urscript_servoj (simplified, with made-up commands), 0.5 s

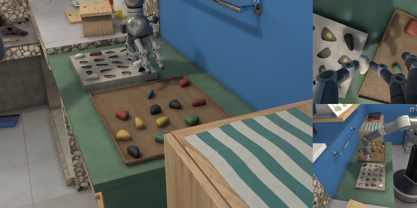R joints -11 67 -55 90 44 68 33, 609 -258 94, 0 -1 -100, -43 -90 0, 21, tips 0 -25 175, 30 97 175, 0 19 178, -30 97 175. Torso joints 887. Base. Camera -622 -1006 628, 78 44 -45, 46 -88 -5
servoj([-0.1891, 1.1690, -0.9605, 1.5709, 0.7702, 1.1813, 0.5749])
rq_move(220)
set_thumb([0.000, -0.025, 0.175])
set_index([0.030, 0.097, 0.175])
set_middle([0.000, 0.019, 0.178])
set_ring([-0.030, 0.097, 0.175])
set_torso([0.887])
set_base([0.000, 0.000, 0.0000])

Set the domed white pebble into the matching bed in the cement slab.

servoj([-0.4933, 1.2480, -1.0760, 1.6039, 0.8605, 1.2933, 1.1926])
rq_move(244)
set_thumb([0.000, -0.018, 0.173])
set_index([0.030, 0.095, 0.176])
set_middle([0.000, 0.008, 0.173])
set_ring([-0.030, 0.094, 0.176])
set_base([0.000, 0.000, 0.0003])
